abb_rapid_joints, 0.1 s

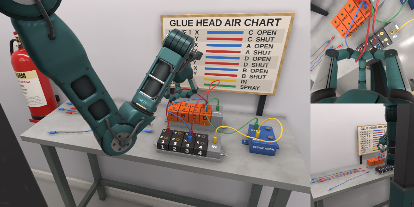R joints 38 11 130 44 -100 138, 436 -150 198, 27 -1 -96, -86 -44 -24, 3, tips 0 -11 136, 8 5 135, -8 5 135. Torso joints 766. Base. Camera -189 -326 534, 80 35 -48, 37 -93 -5
MoveAbsJ [37.6,11.3,129.5,44.2,-100.2,138.2], vmax, fine, tool0;
g_MoveTo 3.1;
Set_thumb [0.0,-10.8,135.8];
Set_index [8.0,4.6,135.4];
Set_middle [-8.2,4.7,135.3];
Set_torso [766.5];
Set_base [0.0,0.0,0.0];

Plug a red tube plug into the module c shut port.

MoveAbsJ [31.5,11.2,136.9,43.4,-101.7,140.2], vmax, fine, tool0;
g_MoveTo 5.0;
Set_thumb [0.0,-10.8,136.5];
Set_index [9.1,5.7,136.9];
Set_middle [-9.3,5.8,136.8];
